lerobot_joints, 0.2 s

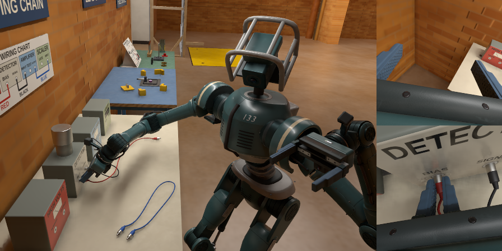R joints 55 39 -56 91 -156 86 70, 613 -294 61, 56 -34 -75, -51 -86 0, 11. L joints -8 62 79 142 -93 87 21, 315 393 404, 97 -6 -25, -8 -100 -5, 110. Torso joints 377. Base. Camera 817 704 755, -51 -75 -43, -84 55 5
{"right_j1.pos": 54.7, "right_j2.pos": 38.6, "right_j3.pos": -55.6, "right_j4.pos": 91.2, "right_j5.pos": -156.0, "right_j6.pos": 86.5, "right_j7.pos": 70.2, "right_grip.pos": 10, "left_j1.pos": -8.4, "left_j2.pos": 62.1, "left_j3.pos": 79.0, "left_j4.pos": 142.0, "left_j5.pos": -93.0, "left_j6.pos": 87.1, "left_j7.pos": 20.7, "left_grip.pos": 100, "t1.pos": 377.0, "forward.pos": 0.0, "left.pos": 0.0, "turn_left.pos": 0.0}

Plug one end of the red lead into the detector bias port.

{"right_j1.pos": 54.6, "right_j2.pos": 38.5, "right_j3.pos": -55.6, "right_j4.pos": 91.5, "right_j5.pos": -156.2, "right_j6.pos": 87.1, "right_j7.pos": 70.8, "right_grip.pos": 25, "left_j1.pos": -8.4, "left_j2.pos": 62.1, "left_j3.pos": 79.0, "left_j4.pos": 142.0, "left_j5.pos": -93.0, "left_j6.pos": 87.1, "left_j7.pos": 20.7, "left_grip.pos": 100, "t1.pos": 377.0, "forward.pos": 0.2, "left.pos": -0.1, "turn_left.pos": 0.0}
